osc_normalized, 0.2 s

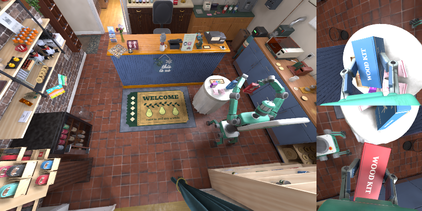R 508 -174 592, 18 20 -96, 91 -40 8, 49. L 655 11 519, 28 -22 -94, -96 -3 -28, 54. Base. Camera -334 1458 1932, 42 -7 -90, -10 -99 3

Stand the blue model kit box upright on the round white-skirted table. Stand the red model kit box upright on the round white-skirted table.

[-0.003, -0.004, 0.002, 0.005, 0.003, 0.162, 0.30, -0.003, 0.004, -0.086, 0.000, 0.000, 0.000, 0.20, 0.000, 0.000, 0.000]
